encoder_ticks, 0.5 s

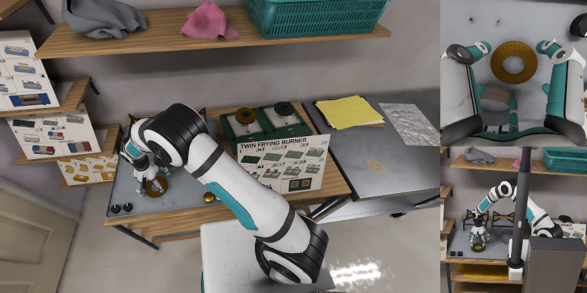R joints -48 52 88 0 39 10, 453 443 71, 0 -1 -100, 78 62 0, 126, tips 0 -71 146, 68 -22 147, 42 57 147, -42 58 146, -68 -22 147. Torso joints 839. Base. Camera 15 180 896, 59 -8 -81, -14 -99 0
1496,2642,3054,2044,2496,2164,126,0,-71,146,68,-22,147,42,57,147,-42,58,146,-68,-22,147,839,0,0,2048

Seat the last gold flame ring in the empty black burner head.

1499,2680,3040,2050,2468,2158,126,0,-71,146,68,-22,147,42,57,147,-42,57,146,-68,-22,147,839,0,0,2048
